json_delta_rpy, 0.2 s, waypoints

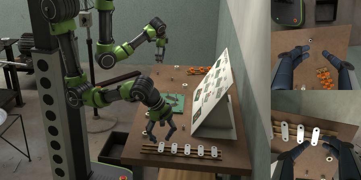R 516 -290 65, 0 0 -100, -90 -43 0, 33, tips 0 -25 145, 12 24 146, -12 24 146. L 292 470 96, 0 0 -100, 1 100 0, 33, tips 0 26 145, 12 -25 147, -12 -25 147. Base. Camera 825 -1350 820, -32 84 -44, 94 35 -3

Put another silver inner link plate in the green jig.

{"right": {"position": {"x": 1.0, "y": -2.1, "z": 0.4}, "rotation": {"roll": -0.2, "pitch": -0.1, "yaw": -0.5}, "thumb": {"thumb_x": 0.0, "thumb_y": -0.4, "thumb_z": -0.1}, "index": {"index_x": 0.0, "index_y": -0.2, "index_z": -0.1}, "middle": {"middle_x": 0.0, "middle_y": 0.1, "middle_z": -0.1}}, "left": {"position": {"x": -0.2, "y": 0.1, "z": 0.0}, "thumb": {"thumb_x": 0.0, "thumb_y": -0.1, "thumb_z": 0.1}, "index": {"index_x": 0.0, "index_y": 0.9, "index_z": -0.3}, "middle": {"middle_x": 0.0, "middle_y": 0.1, "middle_z": 0.1}}}
